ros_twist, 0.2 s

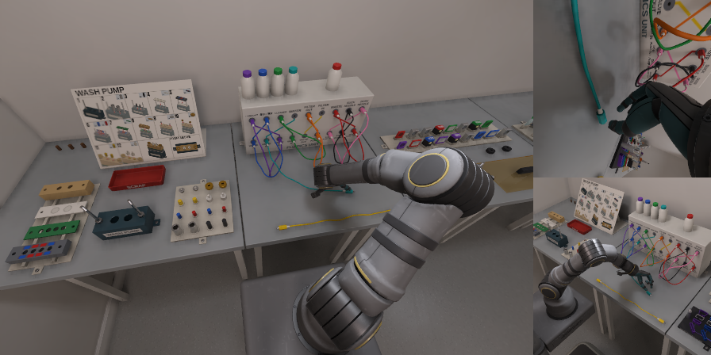R 440 -230 37, -23 -65 -72, 96 -26 -7, 11, tips 12 23 104, 13 56 105, 5 37 62. Base. Head -10 51. Camera 15 145 675, 62 -11 -78, -17 -98 0

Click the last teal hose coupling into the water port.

twist: {linear: {x: -0.003, y: 0.040, z: 0.014}, angular: {x: 0.00, y: 0.00, z: 0.13}}
gripper: {position: 0.011}
thumb: {thumb_x: 0.000, thumb_y: 0.000, thumb_z: 0.000}
index: {index_x: 0.000, index_y: 0.000, index_z: 0.000}
middle: {middle_x: 0.000, middle_y: 0.000, middle_z: 0.000}
cmd_vel: {linear: {x: 0.000, y: 0.000}, angular: {z: 0.00}}
head: {pan: 0.00, tilt: 0.00}
